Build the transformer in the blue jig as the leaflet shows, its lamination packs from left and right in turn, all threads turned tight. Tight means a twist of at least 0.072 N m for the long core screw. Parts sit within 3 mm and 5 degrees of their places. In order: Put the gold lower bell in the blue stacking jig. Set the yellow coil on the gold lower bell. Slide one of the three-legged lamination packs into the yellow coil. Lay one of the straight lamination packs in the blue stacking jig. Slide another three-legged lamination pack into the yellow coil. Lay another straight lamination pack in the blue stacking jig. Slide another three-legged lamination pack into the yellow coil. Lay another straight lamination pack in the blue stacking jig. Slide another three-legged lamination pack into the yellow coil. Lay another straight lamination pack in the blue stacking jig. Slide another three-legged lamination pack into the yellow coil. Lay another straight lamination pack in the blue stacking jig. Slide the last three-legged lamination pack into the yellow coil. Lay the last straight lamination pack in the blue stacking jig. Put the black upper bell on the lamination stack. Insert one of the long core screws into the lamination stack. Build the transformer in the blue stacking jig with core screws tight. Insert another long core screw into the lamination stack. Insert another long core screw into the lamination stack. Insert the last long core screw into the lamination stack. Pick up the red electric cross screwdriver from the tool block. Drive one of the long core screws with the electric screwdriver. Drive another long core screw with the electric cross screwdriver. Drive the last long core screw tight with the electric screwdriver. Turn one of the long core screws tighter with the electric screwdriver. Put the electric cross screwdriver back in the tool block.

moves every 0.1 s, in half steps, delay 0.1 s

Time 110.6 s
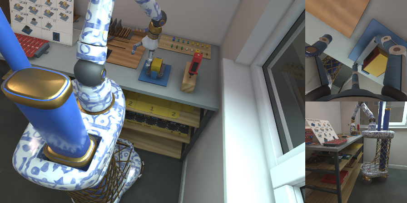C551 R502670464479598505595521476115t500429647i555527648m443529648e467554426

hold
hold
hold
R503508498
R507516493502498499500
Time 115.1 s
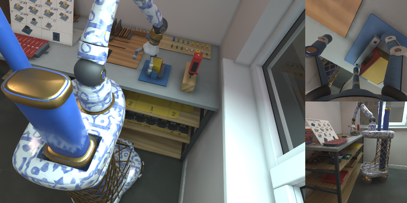C551 R504675462480598505595521477136t500429647i566538648m431540647e469556428

Ri505503499
Ri504502499
Ri505503499
Ri505503498
Ri504503498
Ri502501499
Ri498500500
Ri495498502
R499502498i492497502
R496506498i492496503
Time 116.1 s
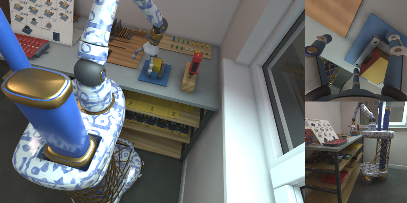C551 R503676462480598505595521477140t500429647i570541647m430541647e469556428

R492510496
R491512497i500500501
R491512497i504502499
R493508497i505502498
hold
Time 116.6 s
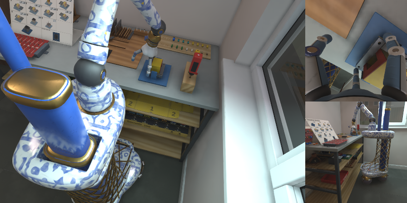C551 R501678462480598505595521477139t500429647i569540648m430541646e469556428

Ri502501499
R500500500
Ri499499499m502499500
hold
Ri498499500m502498500
Ri496498500m503498500
Ri495497500m504498500
Ri495497500m504498500
Ri494497501
Ri491496501
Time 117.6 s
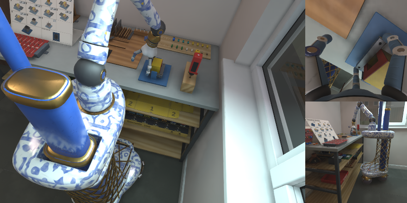C551 R501678462480598505595521477130t500429647i564536646m436537647e469556429

Ri489496502
Ri488496502
Ri488497503m501500500
Ri487497503m502499500
Ri487498504m503499500
Ri494500504m498502501
Ri493499504m501501502
Ri495500503m504499503
Ri499502502m497502500
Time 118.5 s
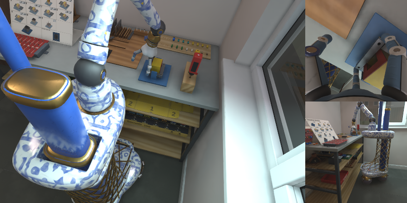C551 R502678462480598506595521477131t500429647i564537648m435538648e469556428

Ri503504500m493503499
Ri507506497m492503498
Ri508505495m497501499
Ri506503495m501500499
Ri500499499m502500500
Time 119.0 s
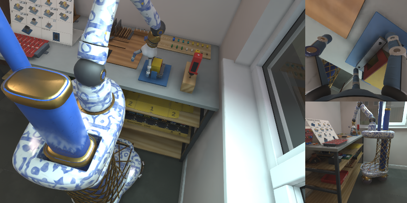C551 R501678461480598505595521477142t500429647i573543645m430540647e469556428

Ri497497501
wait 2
R501500504i499499501
R502498511
R501498512
R501500509
